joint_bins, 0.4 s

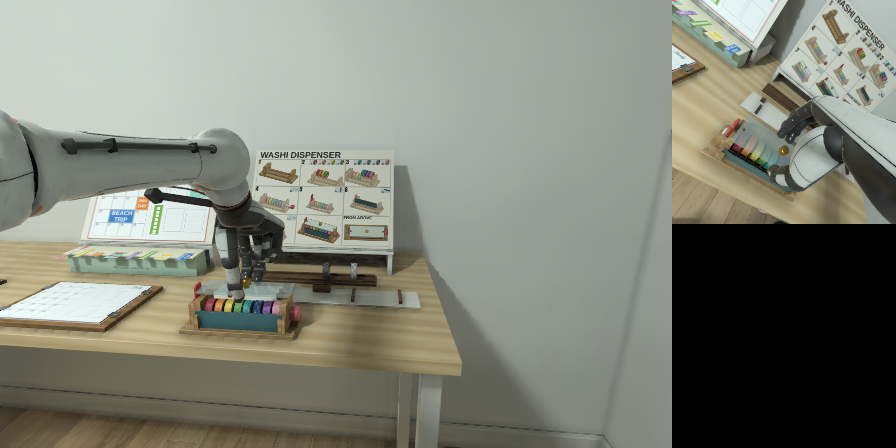R joints 3 -6 100 -10 58 -26, 603 7 873, 0 -1 -100, 100 8 0, 55, tips 21 28 177, 33 104 178, 9 105 178, -14 60 80, -31 60 73. Torso joints 171. Base. Camera -17 -298 1169, 95 18 -25, 18 -98 -1

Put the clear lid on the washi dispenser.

125 129 130 125 126 133 75 128 128 128 128 128 128 128 128 128 128 128 128 128 128 128 128 128 128 128
